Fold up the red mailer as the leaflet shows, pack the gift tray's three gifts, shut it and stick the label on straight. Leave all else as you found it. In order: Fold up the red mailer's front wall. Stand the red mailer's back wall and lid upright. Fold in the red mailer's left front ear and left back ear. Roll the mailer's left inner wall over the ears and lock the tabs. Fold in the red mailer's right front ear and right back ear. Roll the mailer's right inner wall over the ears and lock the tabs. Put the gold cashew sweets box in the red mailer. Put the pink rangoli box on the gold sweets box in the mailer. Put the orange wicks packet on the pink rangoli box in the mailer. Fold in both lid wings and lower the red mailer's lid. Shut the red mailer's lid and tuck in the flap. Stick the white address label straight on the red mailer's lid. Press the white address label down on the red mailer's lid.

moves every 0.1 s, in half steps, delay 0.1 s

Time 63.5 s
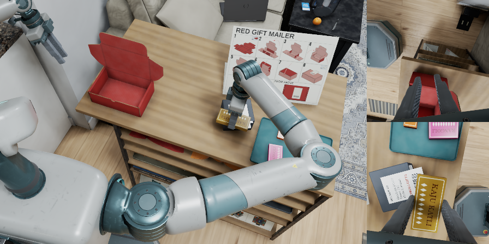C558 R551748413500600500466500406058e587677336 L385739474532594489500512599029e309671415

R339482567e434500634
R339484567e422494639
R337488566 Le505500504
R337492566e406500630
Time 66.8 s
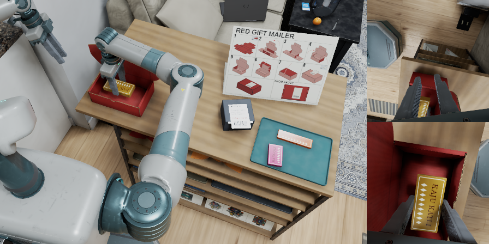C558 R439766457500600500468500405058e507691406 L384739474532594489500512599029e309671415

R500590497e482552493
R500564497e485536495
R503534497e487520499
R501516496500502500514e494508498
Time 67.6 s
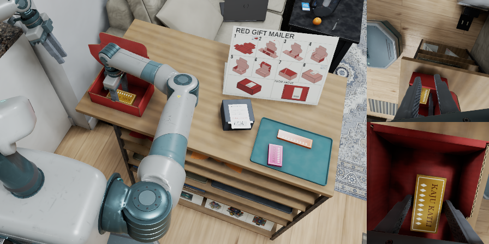C558 R439780457501600500467500406072e505698405 L384739474532594489500512599029e309671415

R501446498
R503398497
R511362494502502501500
R529354485500506500500e540420503
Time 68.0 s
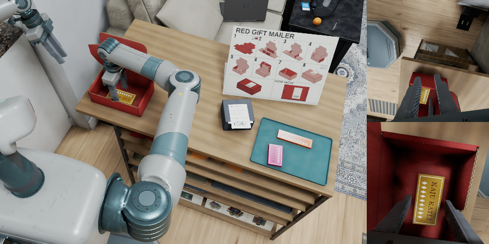C558 R439770457500600500467500406072e506694405 L384739474532594489500512599029e309671415

R570380471499516502500e574432490
R612414454499524502500
R646444441499532502500
R663460434499536502503
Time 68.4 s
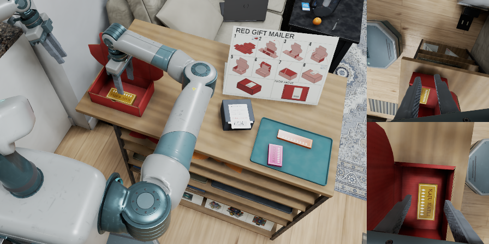C558 R453751452500600501457501410072e524682402 L384739474533594489500512599029e309671415

R668468431497538500500
R668472431498540499500e643482417
R667476430498540499500
R667480430498540499503
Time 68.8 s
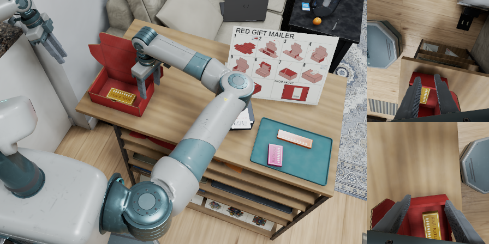C558 R480746442500600501439501421075e548680389 L384739474532594489500512599029e309671415

R668484428497542500500
R669488427497542500500
R669496424497542500500
R666500424498542499500e597494375
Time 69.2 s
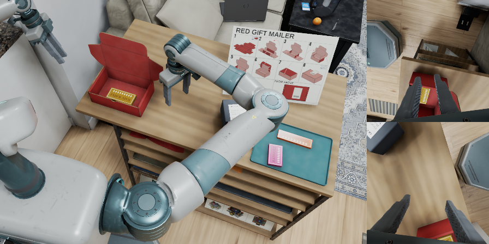C558 R503744433500600501424500435078e563679376 L384739474533594489500512599029e308671415

R666504424498544499500e589494370
R663506425498544499500e577492371
R663510425498544499500
R663512425500544500500
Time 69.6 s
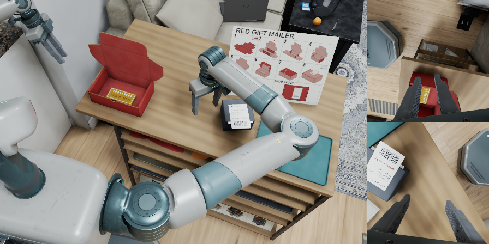C558 R533746420500600500409500458078e582678349 L384739474532594489500512599029e309671415

R663512425500544500500
R662512423500544500500
R662510423498544499500
R662510423498544499500
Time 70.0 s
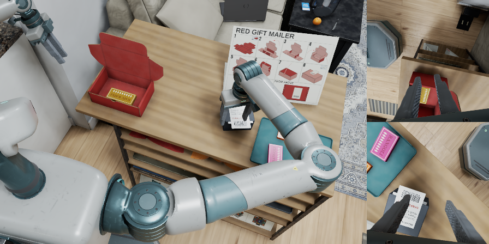C558 R557748409499600500402499478078e588678332 L385739474532594489500512599029e309671415

R662510423498544499500e518490399
R661514425500542497500e513490405
R652528428501540498500e509492423
R636548435501536498500
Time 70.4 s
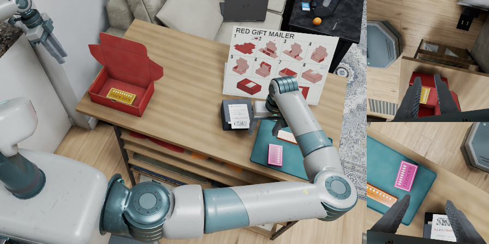C558 R586750396499600500400499505078e592677311 L385738474532594489500512599029e309671415

R599580453501528498500
R559602472
R525586487
hold
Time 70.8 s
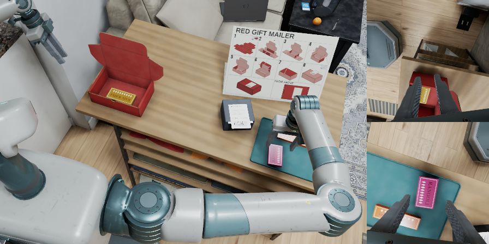C558 R598763391499600500401499517078e593678307 L385738474532594489500512599029e309671415

R500518497
hold
hold
hold
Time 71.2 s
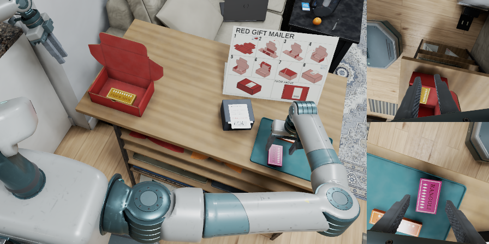C558 R599767390500600501402500517078e593680307 L385738474532594489500512599029e309671415

hold
hold
R497496500
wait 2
R496526499500502500500
R496552499
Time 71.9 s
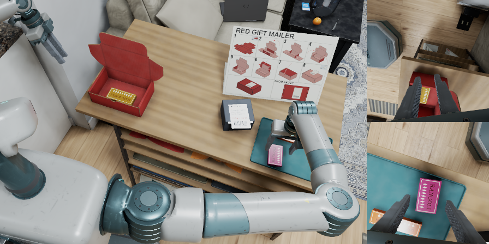C558 R599768391500600501402500517078e593680307 L385738474532594489500512599029e309671415

R496566499
R497558500
R498540499
R498522496500500500472
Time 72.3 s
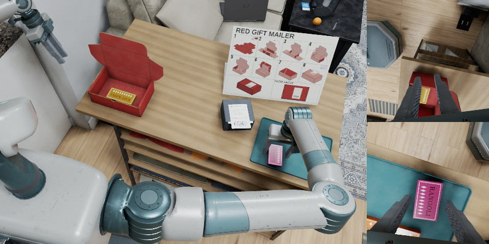C558 R599777391500600500402500518078e592682309 L385739474532594489500512599029e309671415

hold
hold
hold
R498492499
R498454499500500500493
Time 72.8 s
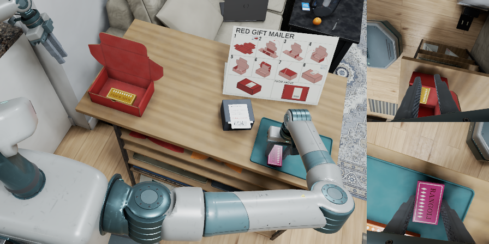C558 R599779391500600500402500518054e592683310 L385738474532594489500512599029e309671415

R496410502
R479376509500494500500
R454368516500486500504
R416390533500472500500e501476527
